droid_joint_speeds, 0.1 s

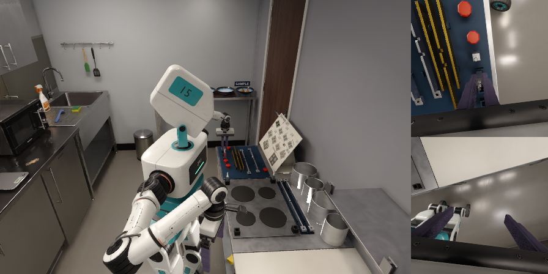R joints 113 74 -81 120 -67 113 -128, 329 -330 311, 0 0 -100, 0 -100 0, 128. L joints 77 126 -104 82 -79 67 -114, 60 721 61, -1 0 -100, -92 -39 1, 15. Torso joints 401. Base. Camera 506 -867 1046, -31 82 -47, 94 35 -1

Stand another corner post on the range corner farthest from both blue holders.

[0.02, -0.02, 0.01, -0.02, 0.02, 0.02, 0.01, 0.00, -0.02, 0.15, 0.54, 0.08, -0.08, 0.52, 0.04, 1.00, -0.009, 0.000, 0.000, 0.00]
